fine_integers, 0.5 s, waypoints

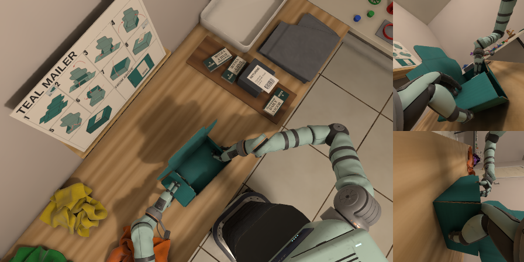R 497 -84 30, 64 9 -76, -2 99 10, 11, tips 13 27 105, 18 51 105, 4 50 105. L 486 151 68, 4 -60 -80, -38 73 -57, 43, tips 12 -8 105, 18 -67 105, 3 -61 101. Base. Camera 429 102 1197, 16 -15 -98, -66 -75 0
49727,-8433,3042,176,24405,1344,1113,1259,2674,10491,1756,5067,10513,357,5026,10501,48569,15105,6778,5814,-28409,9629,4330,1167,-806,10455,1772,-6736,10540,321,-6058,10070,0,0,0

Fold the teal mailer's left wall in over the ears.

50021,-8523,2225,138,24134,1323,634,1360,3179,10390,1754,5088,10519,358,5044,10509,48688,10592,7377,4924,-29691,9971,3585,1273,-1556,10453,1772,-6236,10540,393,-6430,10503,5,-10,-7
